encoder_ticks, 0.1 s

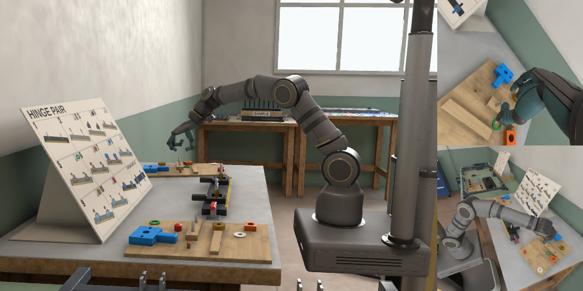R joints 18 31 -21 73 44 56 -62, 559 -217 72, 0 0 -100, 98 19 0, 16, tips 13 19 90, 14 59 91, 5 37 62. Torso joints 402. Base. Camera 336 1143 327, 7 -98 -17, -100 -7 2
2254,2396,1814,2883,2546,2687,1337,16,13,19,90,14,59,91,5,37,62,402,0,0,2048

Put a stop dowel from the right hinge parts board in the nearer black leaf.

2231,2410,1794,2909,2541,2608,1414,18,14,18,90,13,61,92,5,37,62,402,0,0,2048
